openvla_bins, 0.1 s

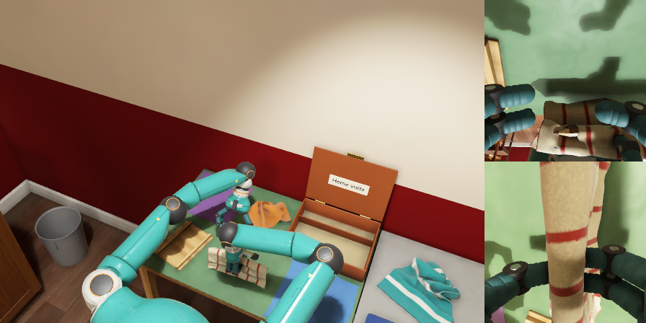R -9 345 1510, 12 54 84, -38 80 -46, 12, tips 0 -15 129, 12 14 130, -12 13 130. L -39 260 1598, -22 95 22, 91 28 -32, 47, tips 0 32 129, 12 -32 131, -12 -32 131. Base. Camera 1336, 0 -75 -66

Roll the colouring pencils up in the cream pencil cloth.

129 128 130 139 131 125 0 128 128 128 128 128 128 128 128 128 128 128 128 128 128 128 96 128 128 128 128 128 128 128 128 128 128 128 128
